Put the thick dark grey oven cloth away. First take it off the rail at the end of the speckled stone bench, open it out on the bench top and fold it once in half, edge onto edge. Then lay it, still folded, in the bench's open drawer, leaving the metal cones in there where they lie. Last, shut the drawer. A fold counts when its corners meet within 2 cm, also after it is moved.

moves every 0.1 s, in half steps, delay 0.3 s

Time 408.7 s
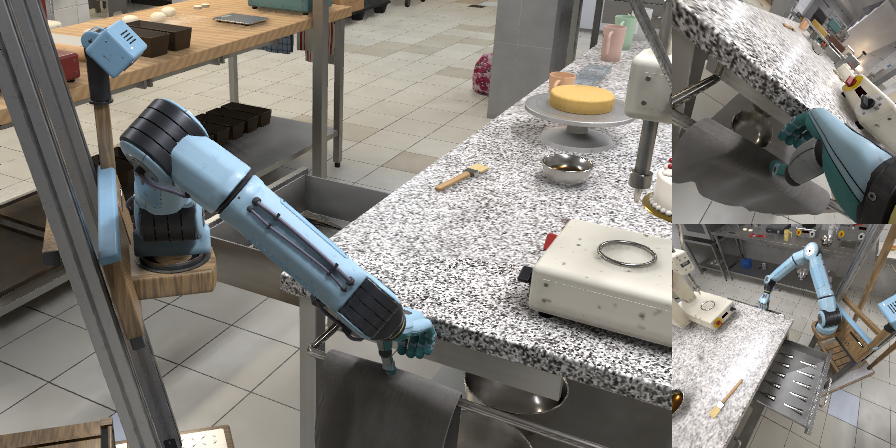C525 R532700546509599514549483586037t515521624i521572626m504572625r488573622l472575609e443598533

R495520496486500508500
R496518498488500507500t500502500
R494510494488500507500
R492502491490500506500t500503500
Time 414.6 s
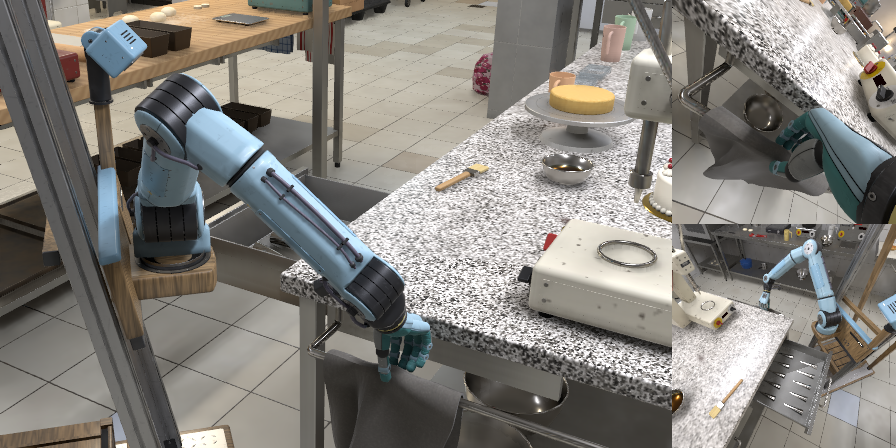C525 R530699542501600500549500587026t515522626i521563626m504563626r488559622l472560609e446591540

R513474531t502522494i499488496
R516468537t501513496m500497499
R515462535m500498500l500499500
R516454532t499491504i501504502m500501502r500498500l500498500
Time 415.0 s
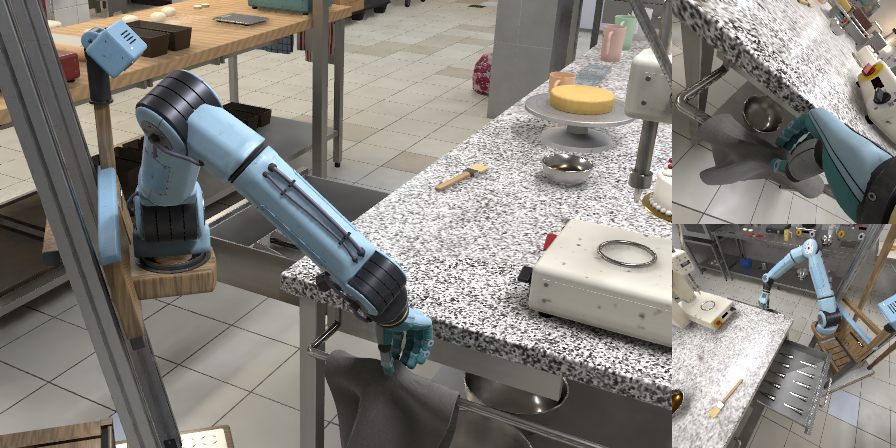C525 R531697544501600500550500587005t516537623i521554624m504559624r488554622l472556609e447589542

R510462522t499494503i501500502m500498501r500497500l501497500
R498498501t499498502m500498501
Rt500504501i500495500m500499502
Rt500505500
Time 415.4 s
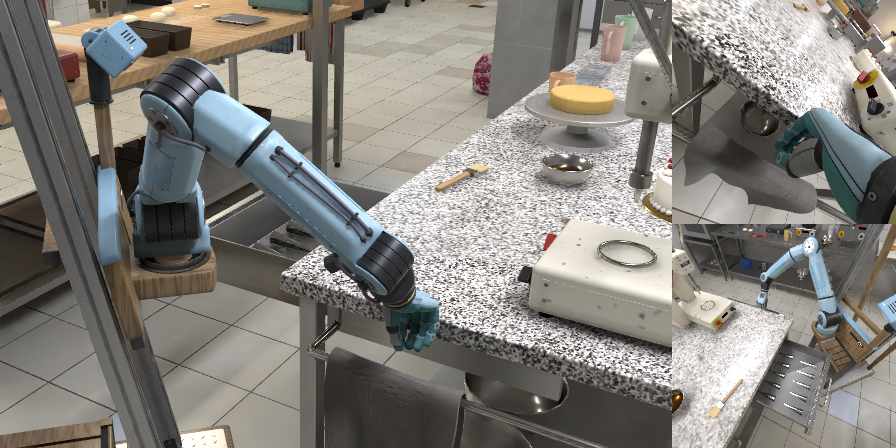C525 R534691549500600499550500587001t515538623i521554625m504553624r488553622l472555609e448586546

Rt500505500
Rt501506498i499496499m500498499
Rt501511496i499494497m500497498
R498498501t502514495i499492497m500496498
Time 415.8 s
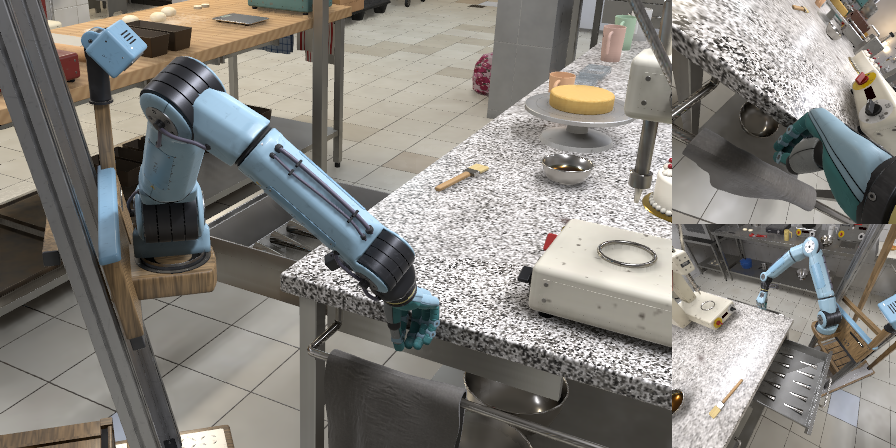C525 R534692549501600500549500587000t515540625i521551626m504551625r488551622l473553609e448587545

Rt501505499i500496499m500499500
Rt501503499i500497499
Rt501502499
Ri500498499
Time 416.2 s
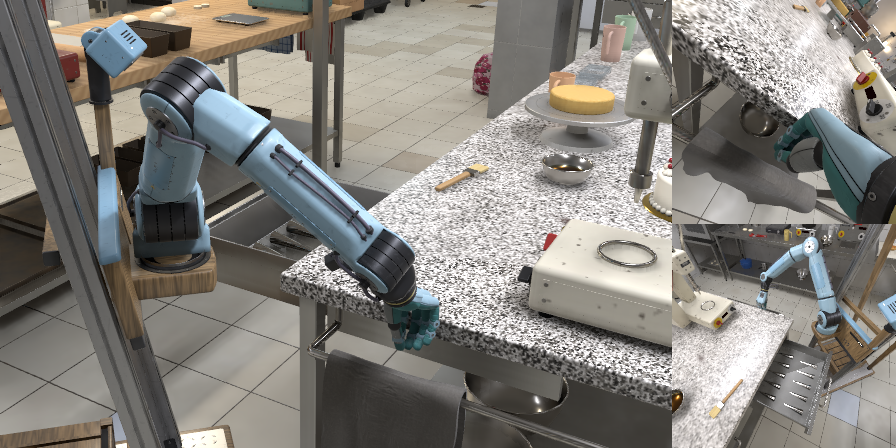C525 R534692549500600500550500587000t515543624i521551626m504549625r488551622l473553609e448587545

Ri500498499
hold
hold
Ri499497499
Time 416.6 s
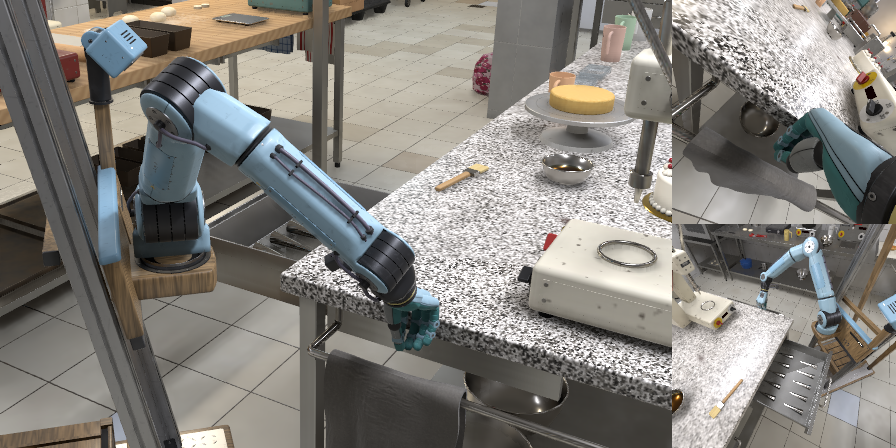C525 R534692549500600500550500587000t515541624i522551626m504550625r488551622l473553609e448587545

hold
Rt501504499
hold
hold
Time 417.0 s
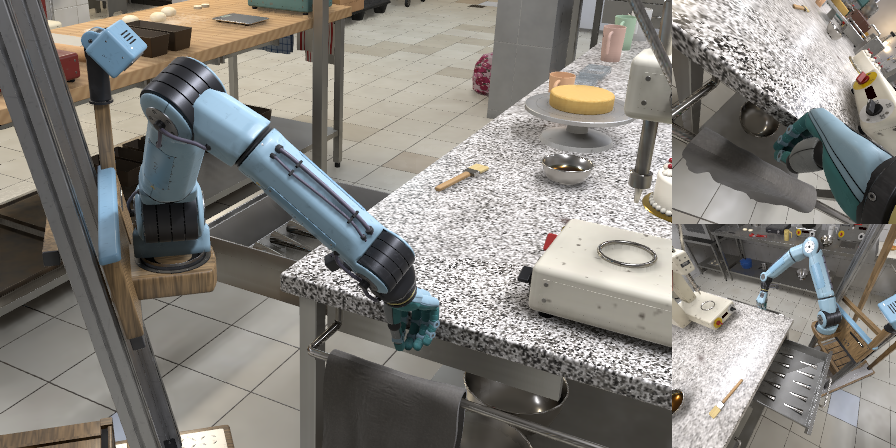C525 R534692549500600500550500587000t515541624i521551626m504550625r488551622l473553609e448587545

hold
Rt500504499
hold
Ri500497499
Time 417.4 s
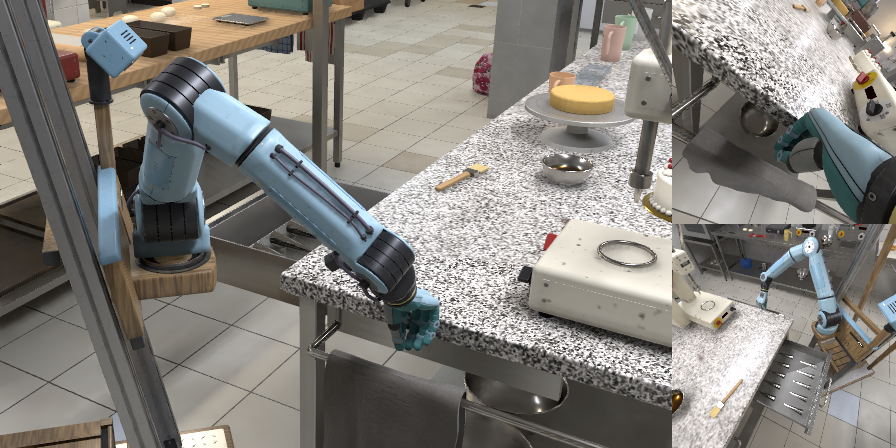C525 R534692549500600500550500587000t515542624i521552626m504550625r488551622l473553609e448587545

R497498499t501503499
R496500493t501496500i500504501m500506501r499506500l498506501
R492502486t500484501i501514502m500515501r500515501l498516501
R492504482t500477500i500520500m500525501r500519500l500522500
R491504480t500481500i500520499m500518500r501519499l501514500
